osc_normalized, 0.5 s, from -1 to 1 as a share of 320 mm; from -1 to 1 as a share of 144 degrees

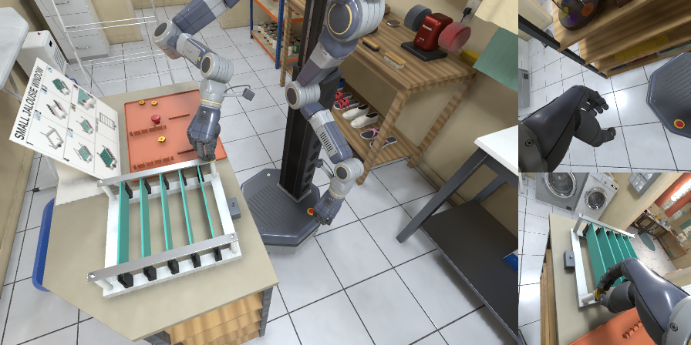R 436 75 990, 2 2 -100, 87 48 3, 7, tips 10 35 124, 23 54 123, 7 60 124, -10 40 66, -22 39 60. L 149 349 706, -42 0 -91, -91 0 42, 38, tips 15 -20 124, 21 -73 125, 4 -74 125, -12 -74 122, -28 -76 110. Base. Camera 693 568 1547, -43 -48 -77, -75 66 1

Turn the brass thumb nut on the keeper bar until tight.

[0.000, 0.003, -0.001, 0.000, -0.001, -0.116, 1.00, 0.003, 0.070, -0.034, -0.007, -0.036, -0.015, -0.005, -0.035, -0.018, 0.000, 0.000, -0.014, 0.005, 0.000, -0.013, 0.000, 0.002, -0.001, 0.000, 0.000, 0.000, 0.20, 0.000, 0.000, 0.000, 0.000, 0.000, 0.000, 0.000, 0.000, 0.000, 0.000, 0.000, 0.000, 0.000, 0.000, 0.000, 0.000, 0.000, 0.000]
